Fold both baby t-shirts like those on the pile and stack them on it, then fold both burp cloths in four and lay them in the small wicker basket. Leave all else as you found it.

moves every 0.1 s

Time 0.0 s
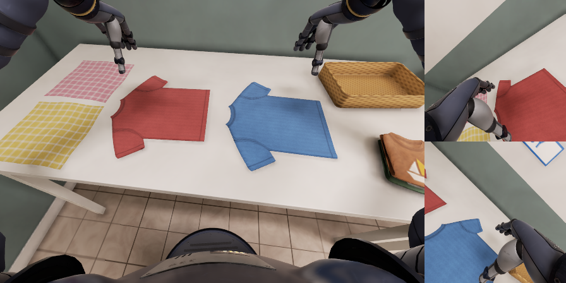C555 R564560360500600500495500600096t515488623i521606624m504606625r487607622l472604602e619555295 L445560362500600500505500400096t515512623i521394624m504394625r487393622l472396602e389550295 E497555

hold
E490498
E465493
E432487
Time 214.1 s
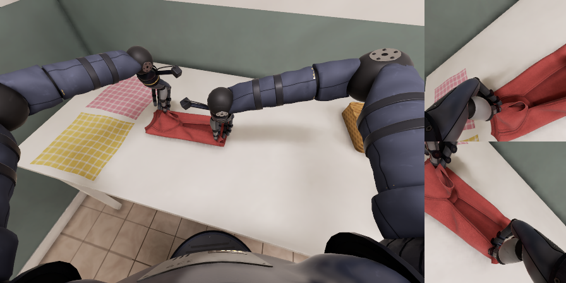C555 R506629349496597474514526596000t516538625i522549625m508548626r487547621l472548610e579548322 L455621376495595468486467407000t514459625i522449626m502451625r487453622l472452609e405552305 E495555

R501503507495500501500 L501511508497500500500
R500504506495500501500 L501512506498500501500
R501505505495500501500 L501513505498499501500
R501506505496500501500 L501513504e509504504
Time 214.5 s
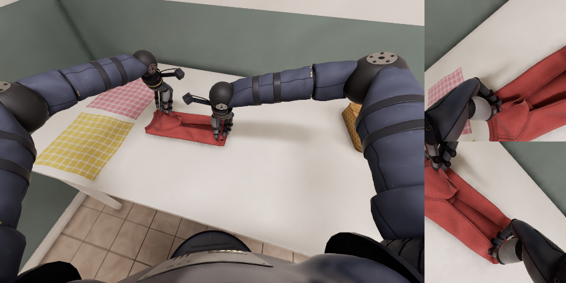C555 R506631351495594467514533593000t516538625i522549625m508548626r487547621l472548610e579550322 L456626378495593464487464408000t514459625i522449626m502451625r487453622l472452609e410555308 E495555

R501506504497500500500 L501512502499500500500
R501506503497500500500 L500510501
R500505502497500500500 L500507501
L500503501500500500500
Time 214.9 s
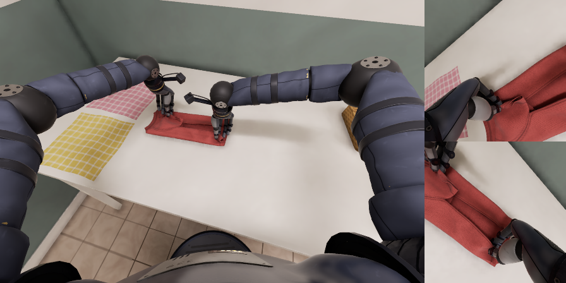C555 R506634352495593463513538592000t516538625i522549625m508548626r487547621l472548610e578552322 L456630379494593463486463408000t514459625i522449626m502451625r487453622l472452609e412557308 E495555

R500500500
hold
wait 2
R500500500503500500500t503531485i497483492m497491495r500502501l500502500 L500500500502500500500t505470485i497518492m503508496r500498500l500498500
R500499500506500499500t501515493i499499499m497501498r500509501l499508500 L500499500504500499500t503486493i498505497m502499498r500492501l499492501
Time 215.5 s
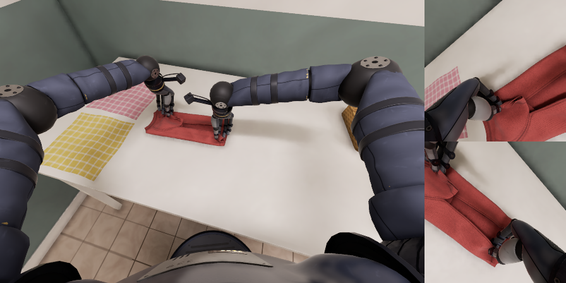C555 R506634352495593465514536592000t515539625i522550625m506548626r487547621l472549610e578552322 L456631379494593464486464408000t514459625i522449626m502451625r487453622l472451609e412557308 E495555

R501498500507500499500t500496499i499511500m498514499r499515501l499514500 L500498500505500499500t501507499i499490500m501489500r499485501l499480501
R501499500507500499500t500488500i500515500m500514500r500516500l500515500 L499498501505500499500t501514500i499485500m501485501r500481501l500485500
R500499500507500499500t500485501i499517500m500517500r501510499 L500499501505500499500t502517501i500485499m501485500r500488500l500489499
R500499500507500499500t500490501i500509500m500508501r501506499l501507500 L501499501505500499500t500511501i500491500m501492500r501494499l501496499
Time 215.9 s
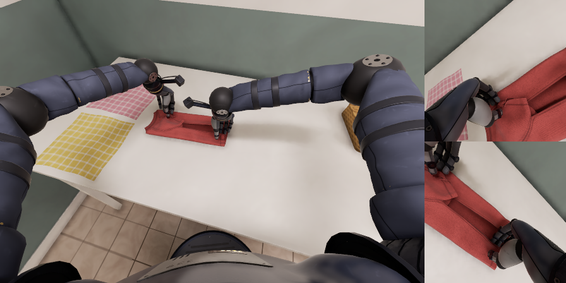C555 R507633353496597475514525596019t515530624i521565626m504563625r487564622l472565610e579551322 L456630380496596472486471405020t515470624i521436626m504436626r487434623l472434610e409557307 E495555

R500499500507500499500t500497500i500502499m500504500 L500498501505500500500t500503500i500498500
R501499500507500499500l500503500 L500498501505500499500m500501500
R500499500507500499500i500499500 L500499501505500499500m500501500
R500499501507500499500 L500499501505500499500
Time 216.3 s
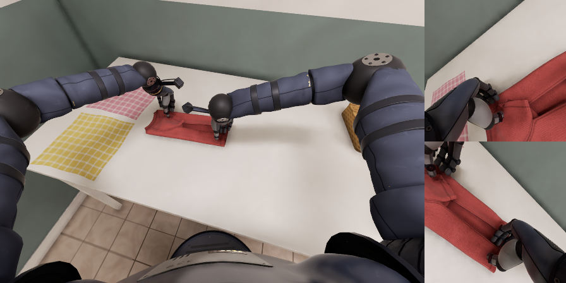C555 R507633354498599486514515598025t515527624i521567625m504567625r488567621l472569610e578551323 L456629381497598479485479403025t515473624i521434626m504434625r488433622l472432609e406557305 E495555

R500499501507500499500 L500499500505500499500
R501499500507500499500 L500499500505500499500
R501499500507500499500 L500499501505500500500
R501499500507501499500 L501499501505500500500
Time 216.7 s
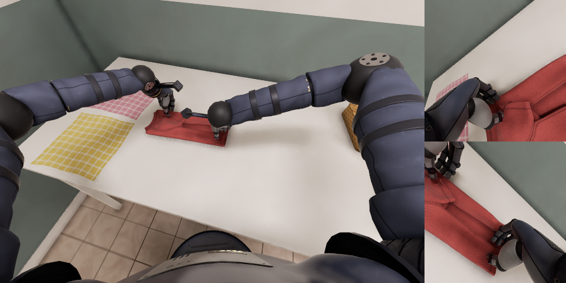C555 R507632354499600497514504599025t515527624i521567625m504567625r488567621l472569610e578551323 L456629381498599487485487402025t515473624i521434626m504434625r488433622l472432609e403557304 E495555

L500499500503500499500
R500500500
hold
hold
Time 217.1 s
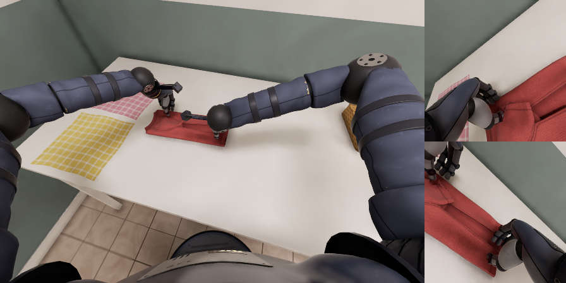C555 R507632354500600500515500599025t515527624i521567625m504567625r488567621l472569610e577551323 L456629381499599489485489402025t515473624i521434626m504434625r488433622l472432609e402557303 E495555

R500498500t500491500i500509500m500509500r500510500l500509500 L500498500t500508500i500491500m500491500r500492500l500491500
R500495500501500500500t500487500i500513500m500513500r500512501l500512500 L500496500501501500500t500510500i500490500m500490500r500490500l500490500
R500494501r500511500l500511499 L500494500t500508500e498494499
R501493501501499500500m500505500 L500494499501501500500
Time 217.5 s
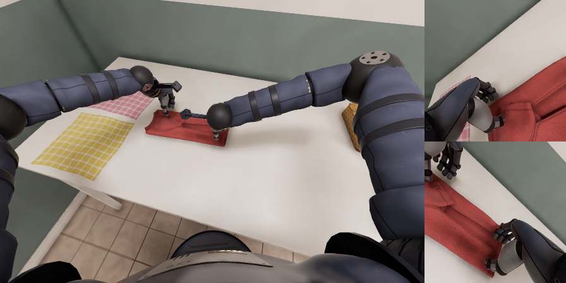C555 R507630355500600501515499599049t515515624i521579625m504579625r488579622l472581609e578550323 L456627381499600491484491402043t515482624i521424626m504424625r488423622l472422609e402556303 E495555

R501492500 L501493499501502500500
R501492500501500499500 L500493499501503500500l500499500
R502491500 L500492500501503500500
R502489500501500500500 L500492500501503500500
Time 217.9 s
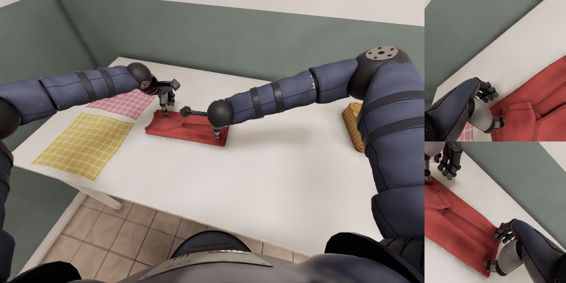C555 R508626355501600502515498599051t515514624i521579625m504579625r488580621l472582609e578548323 L456624381498600492480492402044t515483624i521424626m504424625r488423622l472421609e401554302 E495555

R503487500 L500491499501504500500
R503487499501500500500 L500491499501504500500
R504486499 L500491499501505499500
R506485499 L500492499501506499500
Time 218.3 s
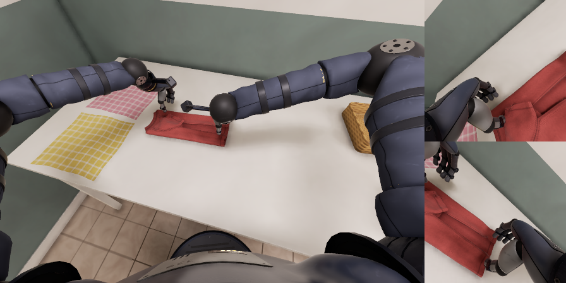C555 R510620355500600504515496599051t515514624i521579625m504579625r488580621l472582609e581544322 L456620381499600494473494404044t515483624i521424626m504424625r488423622l472421609e399553301 E495555

R512484497 L500492499501506500500
R519482494499500500500 L501492499501506500500
R527481491 L502492498501508499500
R534480490499499500500e534485482 L503491496501510499500
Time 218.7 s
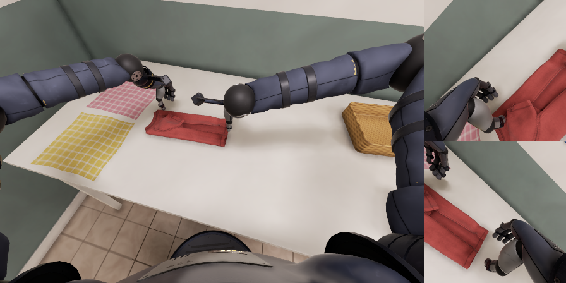C555 R519612352500600503514497599051t515514624i521579625m504579625r488580621l472582609e590539318 L456617380498600496462496408044t515483624i521424626m504424625r488423622l472421609e397552300 E495555

R539479488498498500500e542483475 L504491495501511500500
R543479486 L506491495501513500500
R545479486499499500500 L508491494501514499500e497497498
R545479486499499500500 L509492492501515499500
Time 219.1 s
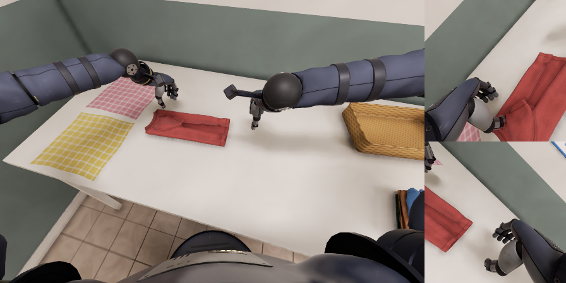C555 R538602346500600501512499599051t515514624i521579625m504579625r488580621l472582609e609534304 L459612378499600498444498417044t515483624i521424626m504424625r488423622l472421609e396551299 E495555

R543480486498498500500 L510492491501517499500
R540481488 L511493491501518499500
R536482490 L513493492501518499500
R533483490500499499500 L514494492500518499500
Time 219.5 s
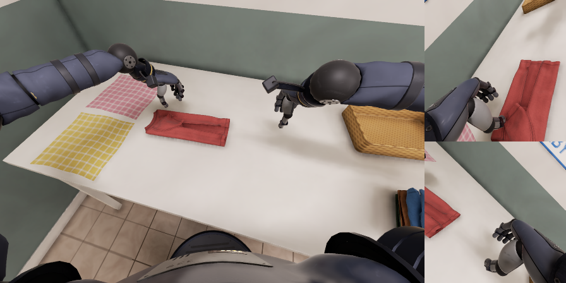C555 R556594341500600500510500599051t515514624i521579625m504579625r488580621l472582609e626535286 L465609374499600500423499436044t515483624i521424626m504424625r488423622l472421609e395553299 E495555

R532484491500498499500 L515496491500517499500
R531485492500498500500 L515496492500516499500
R530486491 L515498493500515500500
R528487492500499500500 L516500493500515500500e511501508
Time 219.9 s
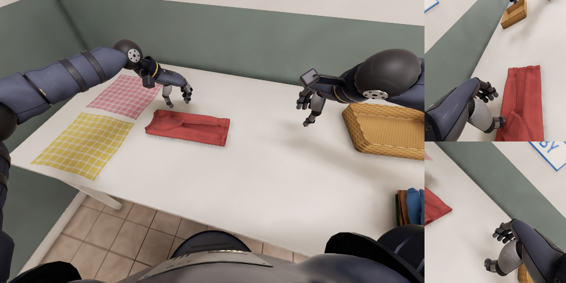C555 R569587337500600501508499600051t515514624i521579625m504579625r488580621l472582609e635541269 L472608371500600500410500456044t515483624i521424626m504424625r488423622l472421609e399555301 E495555

R526487493500498500500e509512470 L517501494500515500500
R525488493 L519502495500514500500
R522489494500499499500 L521504494500514500500
R520491495499499499500 L522506493500514500500
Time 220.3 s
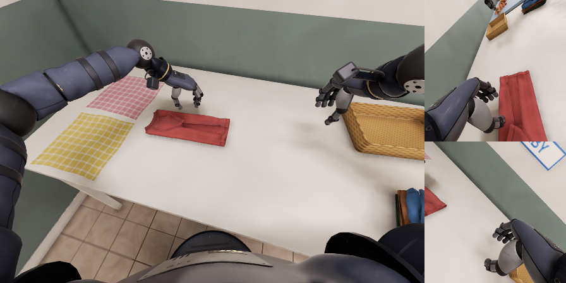C555 R580582334500600501505499600051t515514624i521579625m504579625r488580621l472582609e639547257 L481609368500600500403500478044t515483624i521424626m504424625r488423622l472421609e405556305 E495555

R519492496499499500500 L523506494500514500500
R517493496500499500500 L524507495500513500500
R514494496500499500500 L523508495500512500500
R511495496 L523508494500511500500
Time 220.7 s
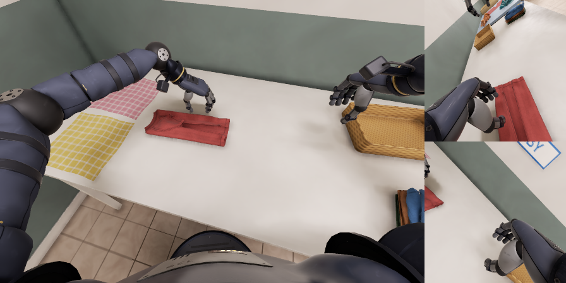C555 R587580332500600500504500600051t515514624i521579625m504579625r488580621l472582609e639552251 L491613366500600500400500497044t515483624i521424626m504424625r488423622l472421609e414560309 E495555

R506497498 L522508495500510500500
L520508496500509500500
L518508496500507500500
L517508496500506500500
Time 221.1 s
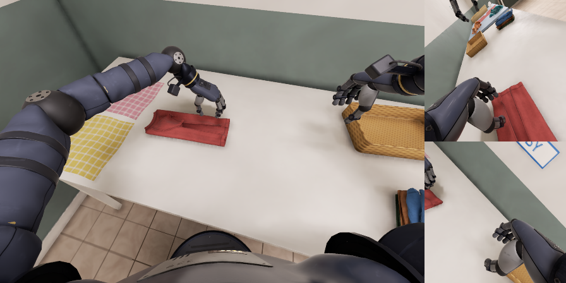C555 R588579332500600500504500600051t515514624i521579625m504579625r488580621l472582609e640553249 L500616364500600500400500510044t515483624i521424626m504424625r488423622l472421609e422563311 E495555

L514507497500504500500
L512507497500503500500
L511508498500503500500e511502502
L510508498e509500502
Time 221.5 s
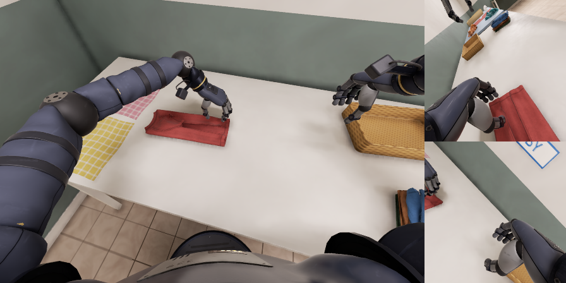C555 R588579332500600500504500600051t515514624i521579625m504579625r488580621l472582609e640553249 L505620363500600500401500515044t515483624i521424626m504424625r488423622l472421609e428564313 E495555

L509508498500501500500
L508508498500502500500
L508508498
L507507499
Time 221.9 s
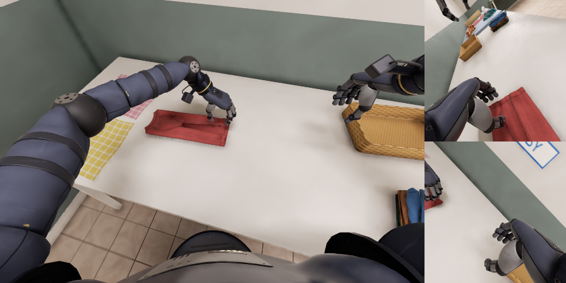C555 R588579332500600500504500600051t515514624i521579625m504579625r488580621l472582609e640553250 L509623362500600500401500517044t515483624i521424626m504424625r488423622l472421609e432566313 E495555

L503504500
hold
hold
L502503499500501499500
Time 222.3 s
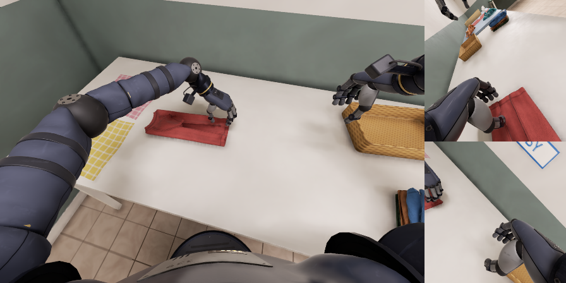C555 R588579332500600500504500600051t515514624i521579625m504579625r488580621l472582609e640553250 L510624362500600500401500517044t515483624i521424626m504424625r488423622l472421609e433566313 E495555

L505506499
L505507499
L504506500
L503505499
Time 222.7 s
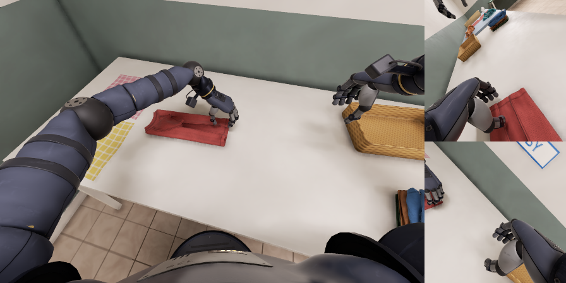C555 R588579332500600500504500600051t515514624i521579625m504579625r488580621l472582609e640553250 L512627362500600500402501518044t515483624i521424626m504424625r488423622l472421609e435568313 E495555

L503504499
hold
hold
hold
L499502500
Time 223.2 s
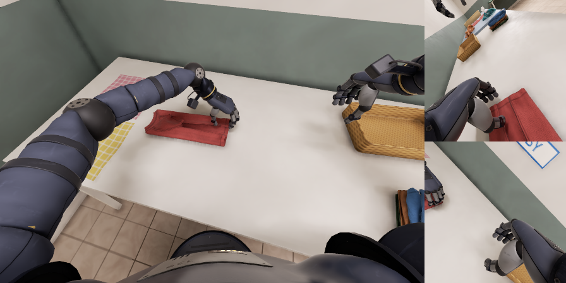C555 R588579332500600500504500600051t515514624i521579625m504579625r488580621l472582609e640553250 L512628361500600500402500518044t515483624i521424626m504424625r488423622l472421609e435569313 E495555

L499504499500500501500
L500505499
L501506499
L500507499
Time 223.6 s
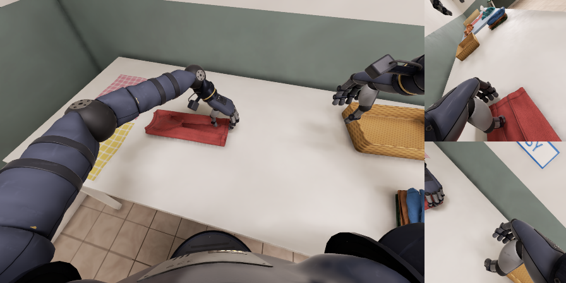C555 R588579332500600500504500600051t515514624i521579625m504579625r488580621l472582609e640553250 L512630361500600500402500518044t515483624i521424626m504424625r488423622l472421609e436570313 E495555

L499508498501500501500
L499508498
L500508499
L500508499500500501500
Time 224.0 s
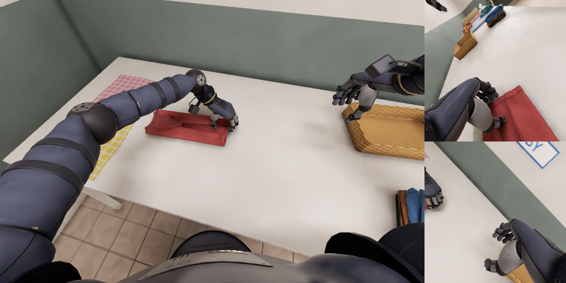C555 R588579332500600500504500600051t515514624i521579625m504579625r488580621l472582609e640553250 L512634361499600501402499518044t515483624i521424626m504424625r488423622l472421609e436572312 E495555

L500507499
L500505499
L500503499
hold
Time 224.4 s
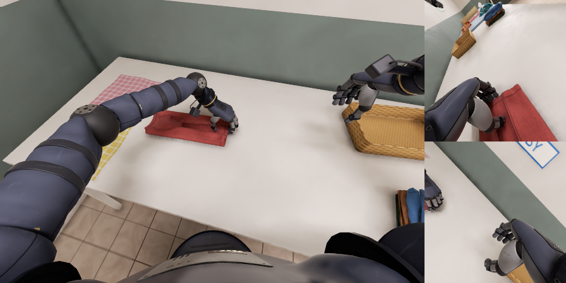C555 R588579332500600500504500600051t515514624i521579625m504579625r488580621l472582609e640553250 L512636360498600500402498518044t515483624i521424625m504424625r488423622l472421609e437573312 E495555

hold
L499502500t500495500i500505500m500505500r500505500l500504500
L497502500
L496501501i500505500m500505500r500505500l500504500
L497502501t500496500i500506500m500505500r500505500l500505500
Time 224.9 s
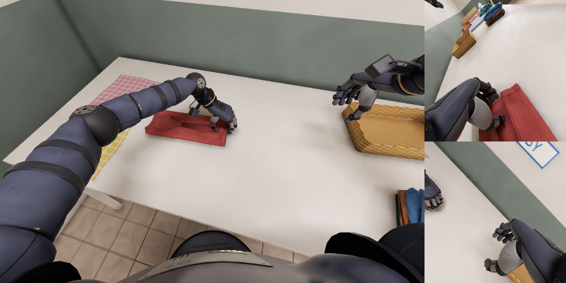C555 R588579332500600500504500600051t515514624i521579625m504579625r488580621l472582609e640553250 L511636360498600500402498518036t515479624i521428626m504429625r488428622l472425609e436573312 E495555

L497502501t500496500i500506500m500505500r500505500
L497502501i500506500m500505500r500505500l500505500
L497502501t500496500i500506500m500505500r500505500l500505500
L497502501t500496500i500507500m500505500r500505500l501506500
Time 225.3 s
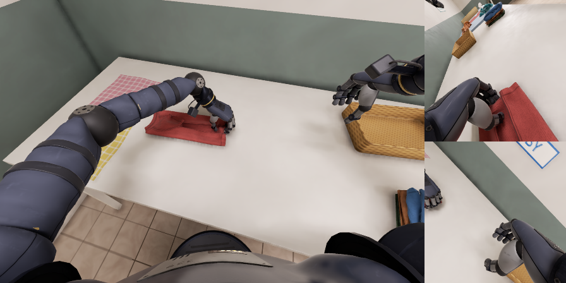C555 R588579332500600500504500600051t515514624i521579625m504579625r488580621l472582609e640553250 L511636361498600500402498518027t515475624i521433626m504435625r488434622l472431609e436573312 E495555

L496502500t500496500i500507500m500505500r500505500l501506500
L496502500t500495500i500507499m500505500r500505500l500506500
L497502501t500495500i500507499m500505500r500505500l500505500
L497502501t500495500i500507500m500505500r500505500l500506500
